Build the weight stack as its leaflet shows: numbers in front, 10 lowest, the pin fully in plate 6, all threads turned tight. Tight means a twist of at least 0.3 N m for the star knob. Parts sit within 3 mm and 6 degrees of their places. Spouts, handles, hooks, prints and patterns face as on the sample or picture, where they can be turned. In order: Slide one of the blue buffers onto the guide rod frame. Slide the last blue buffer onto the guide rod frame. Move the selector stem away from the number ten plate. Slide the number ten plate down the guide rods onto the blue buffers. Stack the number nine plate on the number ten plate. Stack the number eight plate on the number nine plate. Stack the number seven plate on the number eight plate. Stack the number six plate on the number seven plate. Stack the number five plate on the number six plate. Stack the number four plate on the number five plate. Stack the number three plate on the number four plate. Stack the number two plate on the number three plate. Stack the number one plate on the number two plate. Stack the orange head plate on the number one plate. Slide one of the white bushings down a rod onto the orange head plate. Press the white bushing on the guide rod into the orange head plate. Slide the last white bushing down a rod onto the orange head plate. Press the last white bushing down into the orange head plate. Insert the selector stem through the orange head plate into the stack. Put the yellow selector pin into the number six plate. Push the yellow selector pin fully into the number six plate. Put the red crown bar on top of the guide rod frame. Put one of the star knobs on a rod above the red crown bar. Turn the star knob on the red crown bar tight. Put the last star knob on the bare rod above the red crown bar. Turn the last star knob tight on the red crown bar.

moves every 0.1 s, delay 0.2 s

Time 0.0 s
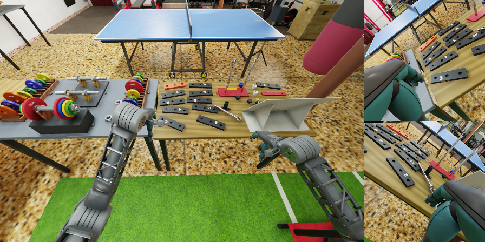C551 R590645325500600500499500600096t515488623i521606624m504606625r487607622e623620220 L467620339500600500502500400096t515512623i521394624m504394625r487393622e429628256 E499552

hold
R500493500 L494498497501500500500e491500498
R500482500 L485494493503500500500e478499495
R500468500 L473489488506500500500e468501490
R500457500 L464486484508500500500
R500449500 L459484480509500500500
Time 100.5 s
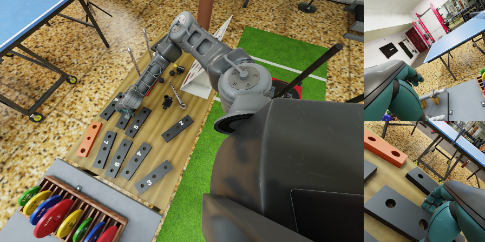C568 R418682340500600500406500535068t515505625i523588626m506588625r490540566e505581370 L408594161461592504592539491096t515512623i521394624m504394625r487393622e512582094 E415568

hold
Rt500504500i500496500m500495500
Rt500504500i500496500m500495500
Rt500504500i500496500m500495500
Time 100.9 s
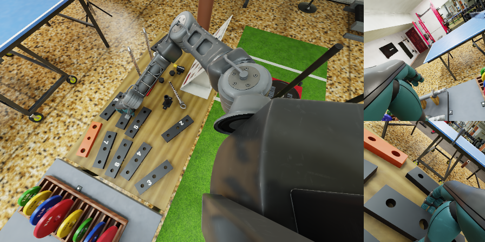C568 R418682340500600500406500535060t515509625i523584626m506583625r490541566e505581370 L408594161461592504592539491096t515512623i521394624m504394625r487393622e512582094 E415568

Rt500504500i500496500m500495500
Rt500499500i500495500m500499500
R500501500t500500499i501500500
Rt501517498i500493499m500492498r500500498
Rt502534493i499485498m500484496r500500497
Rt504545487i498479495m500478493r500500497
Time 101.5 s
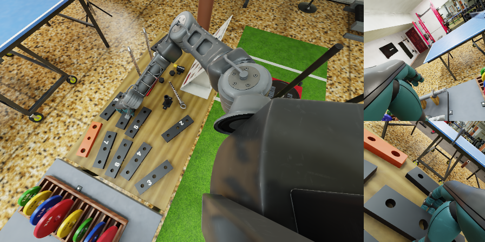C568 R418682340500600500406500535054t515510624i524579626m506580626r490541566e505581370 L408594161461592504592539491096t515512623i521394624m504394625r487393622e512582094 E415568

Ri498479495r500500497
Rt504545485i498476494m499476492r500500497
Ri498477495r500500497
Rr500500497
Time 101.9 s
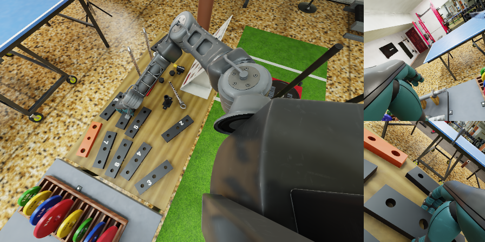C568 R418682340500600500406500535050t515514624i524578625m507578625r490541563e505581370 L408594161461592504592539491096t515512623i521394624m504394625r487393622e512582094 E415568

hold
R500498500m499477493r500501497
R500488500
R500474501
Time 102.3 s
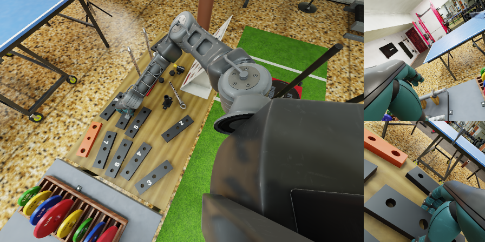C568 R418682340500600500406500535049t515514624i524578625m506578625r490541559e505581370 L408594161461592504592539491096t515512623i521394624m504394625r487393622e512582094 E415568

R499454503m500476492r500501499
R498441506
R500432509500500500500
R503433511
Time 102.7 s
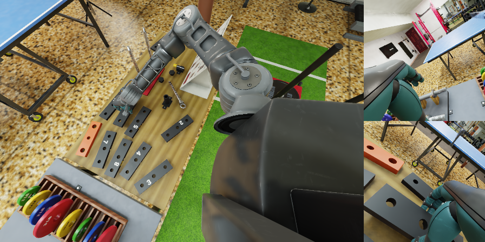C568 R419671340500600500406500535050t515514625i524578625m507578626r490542557e508578372 L408594160461592504592539491096t515512623i521394624m504394625r487393622e512582094 E415568

R504435513499501500500
R505438513
R504437513500501500500
R504438513
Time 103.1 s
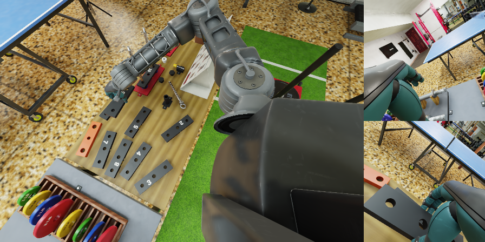C568 R420646345500600499407500536049t515514625i524578626m507578626r490542557e519570376 L408594161461592504592539491096t515512623i521394624m504394625r487393622e512582094 E415568

R504438514500501500500
R505438514500501500500
R505438515500502500500
R506440517
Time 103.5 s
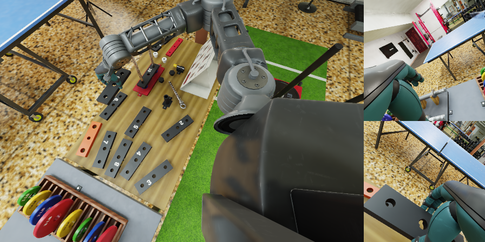C568 R423622350500600499407500537049t515514625i524578626m507578626r490542557e529566378 L408594161461592504592539491096t515512623i521394624m504394625r487393622e512582094 E415568

R509446526
R514454536500501500500
R519468547
R521480551500501500500e527506499 Le500501500
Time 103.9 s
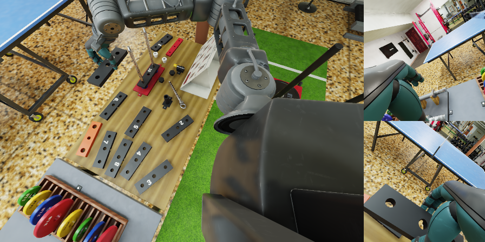C568 R426601358500600499408500538049t515514625i524578626m507578626r490542557e534563378 L408594160461592504592539491096t515512623i521394624m504394625r487393622e512582094 E415568

R523491555e527509498
R523495555500502500500
R523497556
R522497555
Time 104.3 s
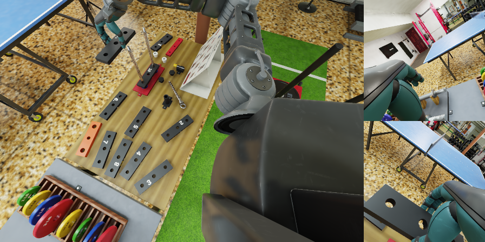C568 R435594379500600499408500539049t515514625i524578626m507578626r490542557e545565377 L408593161461592504592539491096t515512623i521394624m504394625r487393622e512582094 E415568

R519499549501501500500
R516502540
R510508525t505545485r500501499
R505512513e505505498
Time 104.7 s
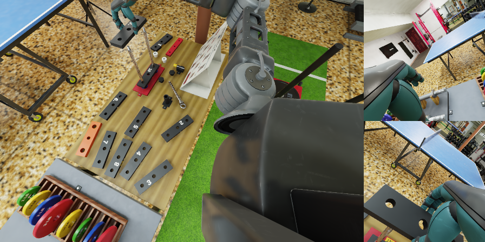C568 R444595400501600499409501541049t515514625i524578626m507578626r490542557e553566376 L408593161461592504592539491096t515512623i521394624m504394625r487393622e512582094 E415568

R501508504
R499500501
hold
R499496501
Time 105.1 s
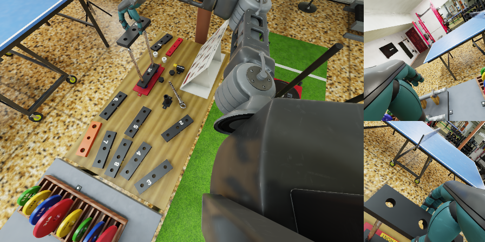C568 R447600405500600500409501541049t516514625i524578626m507578626r490543556e555568376 L408593160461592504592539491096t515512623i521394624m504394625r487393622e512582094 E415568

hold
R499499501
R499501501
R499502501500500499500
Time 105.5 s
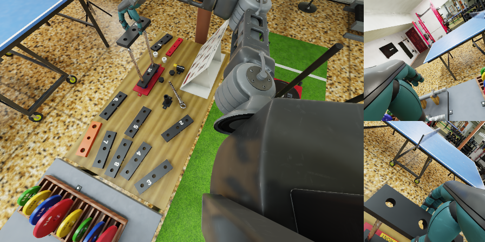C568 R447600405500600500409501541049t516514625i524578626m507578626r490543556e555568375 L408593160461592504592539491096t515512623i521394624m504394625r487393622e512582094 E415568

R499502501
R499502501
R499502501
R499502501501500499500
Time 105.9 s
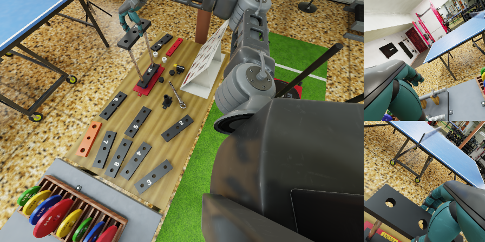C568 R446603405501600500409501541049t516514625i524578626m507578626r490543556e555568376 L408593160461592504592539491096t515512623i521394624m504394625r487393622e512582094 E415568

R499502501
R499501501
R499501501
R499502501
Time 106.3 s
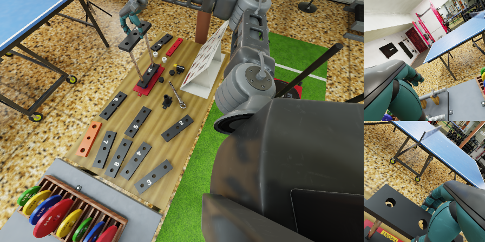C568 R446605405502600500409502541049t516514625i524578626m507578626r490543556e555567376 L408593160461592504592539491096t515512623i521394624m504394625r487393622e512582094 E415568

R499503501
R500503501
R500502501
R499501501
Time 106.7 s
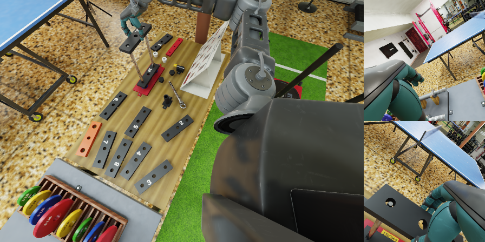C568 R446607405502600500409502541049t516514625i524578626m507578626r490543556e555567376 L408593160461592504592539491096t515512623i521394624m504394625r487393622e512582094 E415568

R499501501
R499502501
R500501501
hold
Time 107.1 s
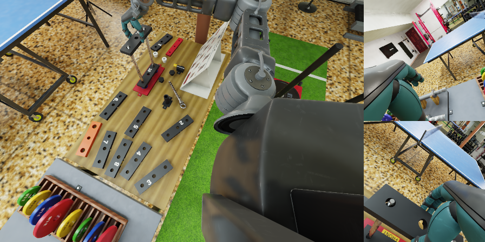C568 R446610405502600500409502541049t516514625i524578626m507578626r490543556e556567375 L408593160461592504592539491096t515512623i521394624m504394625r487393622e512582094 E415568

hold
R499498501
R499507501
R499518501
R500532501
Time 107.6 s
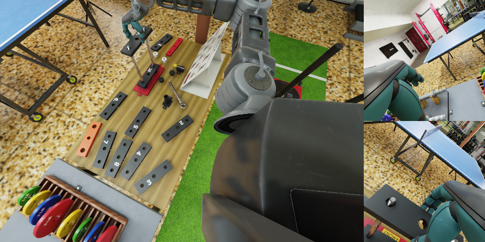C568 R446611405502600500409502541049t516514625i524578626m507578626r490543556e556567375 L408593160461592504592539491096t515512623i521394624m504394625r487393622e512582094 E415568

R499541501
R500548501
R499549501e492503501
R499550501
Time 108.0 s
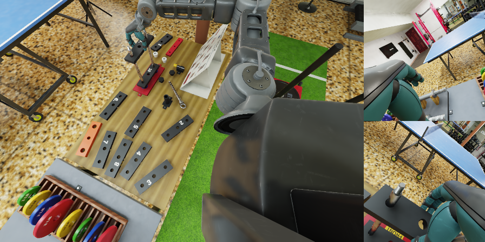C568 R446622405502600500409502541049t516514625i524578626m507578626r490543556e555567375 L408593161461592504592539491096t515512623i521394624m504394625r487393622e512582094 E415568

R499549501
R500549501
R499547501
R499540501
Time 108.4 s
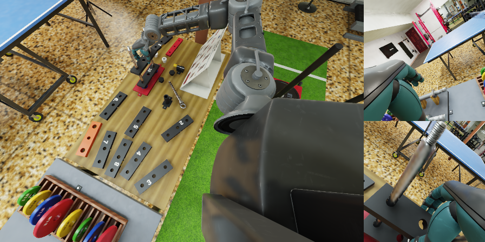C568 R446646405503600500409502541050t516514625i524578626m507578626r490543556e551568376 L408594160461592504592539491096t515512623i521394624m504394625r487393622e512582094 E415568

R499531501
R499519501
R499511501
R499506501
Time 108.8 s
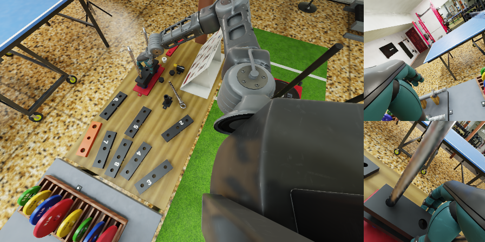C568 R446664405503600500409502541050t516514625i524578626m507578626r490543556e542568378 L408594160461592504592539491096t515512623i521394624m504394625r487393622e512582094 E415568

R500504501
R500501501
hold
hold
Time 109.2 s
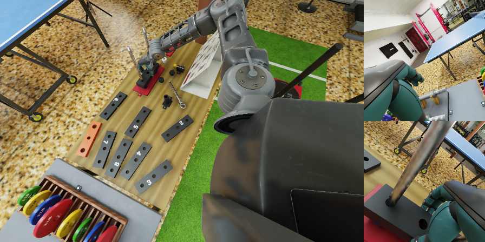C568 R446669405502600500409502541050t516514625i524578625m507578626r490543556e540569378 L408594161461592504592539491096t515512623i521394624m504394625r487393622e512582094 E415568

E508499
R500500500 E532494
E565487
E597481
E618477
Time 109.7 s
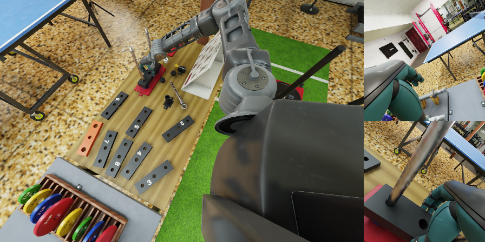C567 R451669406502600501410502544049t516514625i524578625m507578626r490543556e544569376 L405594163462592505591539488096t515512623i521394624m504394625r487393622e508582094 E417568

E620476
E603479
E569486
hold
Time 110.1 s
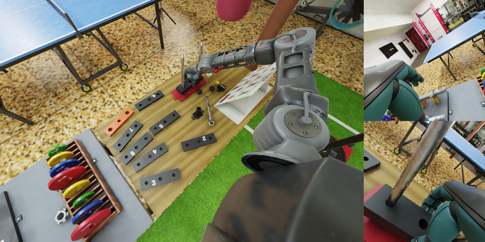C563 R526670410502600500436502577049t516514625i524578625m507578625r490543556e597570344 L383595207467592521578539452096t515512623i521394624m504394625r487393622e448583102 E441563

hold
hold
hold
hold
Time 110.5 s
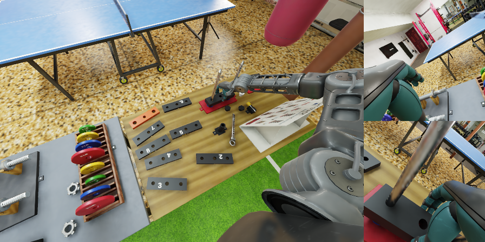C560 R566671398502600499456502590049t516514625i524578625m507578625r490543556e620571317 L380596234473592528565539435096t515512623i521394624m504394625r487393622e418584117 E455560

hold
R500497500
hold
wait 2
R500497501
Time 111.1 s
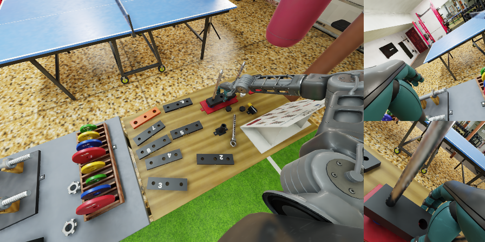C560 R567671397502600499457502590049t516514625i524578625m507578626r490543556e621570316 L380596235473592528565539434096t515512623i521394624m504394625r487393622e417584117 E455560

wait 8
R500500501t502531493i498485498m499484496
Rt500507499i500496499m500496499
Rt500499500i500502500m500501500
Rt500497500i500504500m500504500
Rt500493499i500507500m500507500r500499501
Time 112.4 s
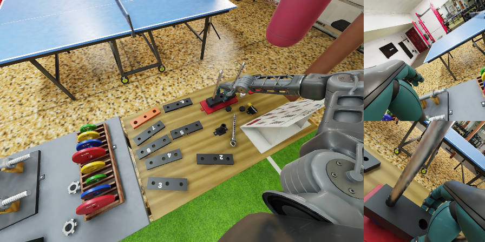C560 R566671397502600499457502590050t516513625i524578626m507578626r490543556e621570317 L380596235473592528565539434096t515512623i521394624m504394625r487393622e417584117 E455560

Rt499493500i500508500m500509500r500498505
Rt499497500i500503500m500503500r500497506
Rt499501500r500498507
Rt500504500m499498500r500499505
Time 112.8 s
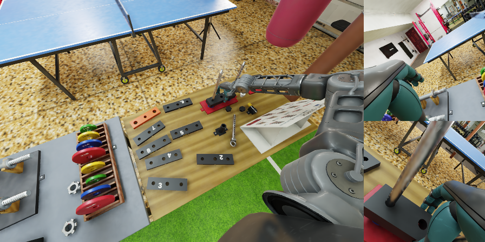C560 R566671397502600499457502590064t516506624i524585626m507585626r490542557e621570316 L380596235473592528565539434096t515512623i521394624m504394625r487393622e417584117 E455560

Ri500499500r500500504
R500497500t500496500i500505500m500505500
R500487500
R501476497500498500500t500493500i500507500m500507500
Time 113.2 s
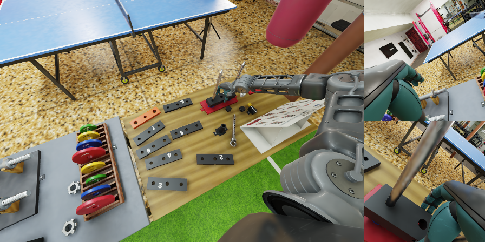C560 R567671397502600499457502590063t515508624i524586626m506585626r490540565e621570316 L380596235473592528565539434096t515512623i521394624m504394625r487393622e417584117 E455560

R506469488500492500500
R510469479500486500500
R514477472500482501500
R515485468500480501500
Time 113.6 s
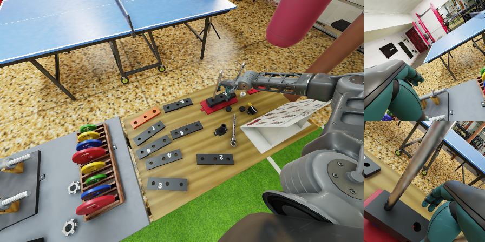C560 R567664397502600499455502589075t515502624i524592626m506592626r490540566e625569312 L380596235473592528565539434096t515512623i521394624m504394625r487393622e417584117 E455560

R516490467500479500500e521501468
R515491467500479500500e518504470
R513492468499479500500e515506472
R509492469499479500500e512507475
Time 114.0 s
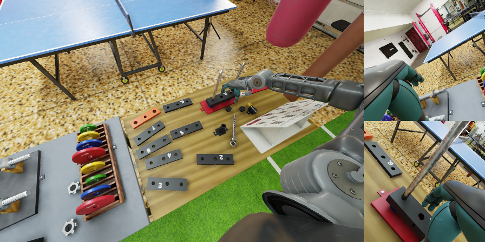C560 R573655383502600500431501573078t515500624i524593626m506593626r490540566e635568299 L380596235473592528565539434096t515512623i521394624m504394625r487393622e417584117 E455560

R504494471500479500500
R499496473500479500500
R494498476500479500500
R489498479500479500500
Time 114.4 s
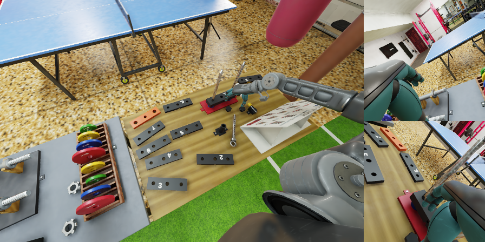C560 R577652371502600500413501550078t515500624i524593626m506593626r490540566e640571288 L380596235473592528565539434096t515512623i521394624m504394625r487393622e417584117 E455560

R482500481499479500500
R476501482499480500500
R471503484500480500500
R468505485500480500500
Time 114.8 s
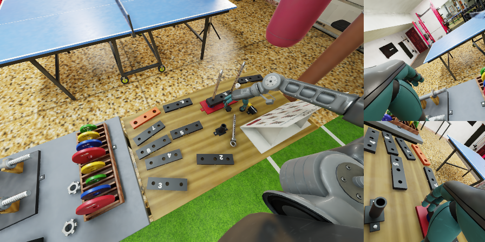C560 R573651361502600501403501522078t515500624i524593626m506593626r490540566e640572287 L380596235473592528565539434096t515512623i521394624m504394625r487393622e417584117 E455560

R466505486499479500500
R465505487499479500500 L500500500
R465505487500480500500
R465505486500480500500
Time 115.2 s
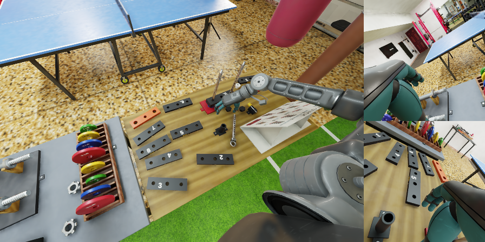C560 R562653356501600501400501498078t515500624i524593626m506593626r490540566e636572296 L380596235473592528565539434096t515512623i521394624m504394625r487393622e417584117 E455560

R465505486500480500500
R465506486500479500500
R465505487500480501500
R466505487500480500500
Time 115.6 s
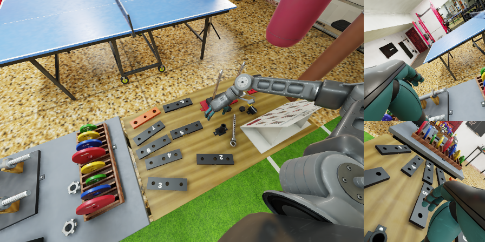C560 R546655350501600501406502465078t515500624i524593626m506593626r490540566e629571308 L380596235473592528565539434096t515512623i521394624m504394625r487393622e417584117 E455560

R466505487499480500500
R465505486499479500500
R464505486500479500500
R465505486500480500500
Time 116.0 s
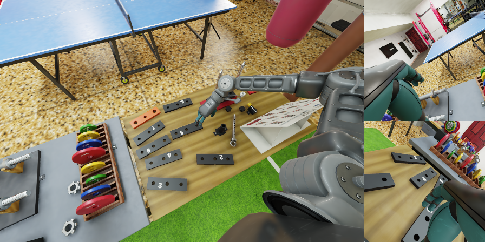C560 R532657344501600501420501440078t515500624i524593626m506593626r490540566e617570320 L380596235473592528565539434096t515512623i521394624m504394625r487393622e417584117 E455560

R465505487500480500500
R465505487500480501500
R465505486500479500500e455499518
R465505486500479500500
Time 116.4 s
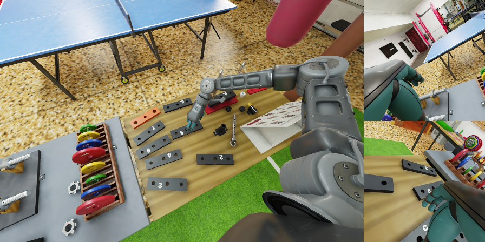C560 R519659340501600501438501422078t515500624i524593626m506593626r490540566e601569330 L380596235473592528565539434096t515512623i521394624m504394625r487393622e417584117 E455560

R465505487500480500500
R465505487500480500500
R465505486500480500500
R465505486500480500500e451505503
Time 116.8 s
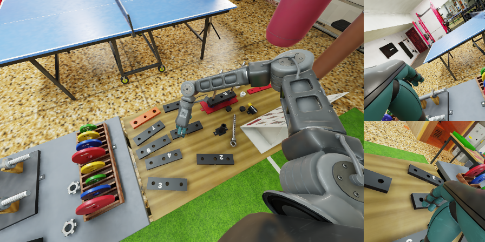C560 R504661334500600501463501407078t515500624i524593626m506593626r490540566e582570337 L380595235473592528565539434096t515512623i521394624m504394625r487393622e417584117 E455560

R465506486500480500500e449504500
R465505487500479500500
R465505487500479500500
R465505486500480500500
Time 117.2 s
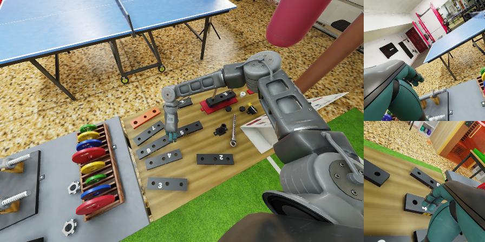C560 R490663329500600500491500400078t515500624i524593626m506593626r490540566e562572338 L380596235473592528565539434096t515512623i521394624m504394625r487393622e417584117 E455560

R465506486500480500500
R465505486500480500500e451508483
R466505487500480500500e452505479
R469504489501482500500
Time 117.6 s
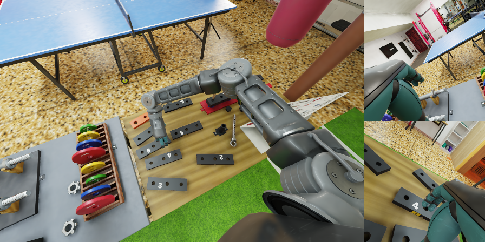C560 R474666322500600500524500403078t515500624i524593626m506593626r490540566e542577334 L380596235473592528565539434096t515512623i521394624m504394625r487393622e417584117 E455560

R476503491501486500500
R484503493500490500500
hold
hold
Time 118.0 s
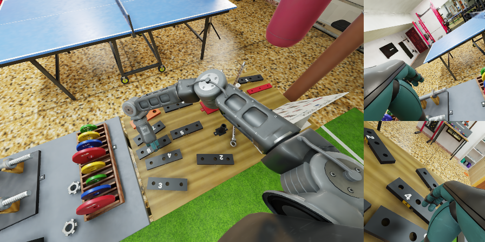C560 R462667318500600500545500411078t515500624i524593626m506593626r490540566e524580326 L380596235473592528565539434096t515512623i521394624m504394625r487393622e417584117 E455560

R500500501
hold
hold
hold
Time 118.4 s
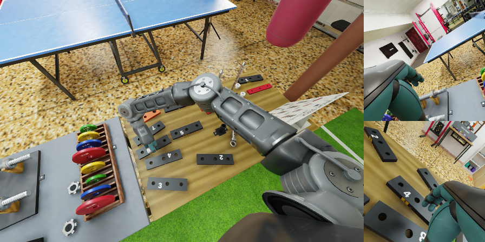C560 R460668317500600500551500414078t515500624i524593626m506593626r490540566e521581324 L380596235473592528565539434096t515512623i521394624m504394625r487393622e417584117 E455560

hold
R500501500
hold
R500501499
hold
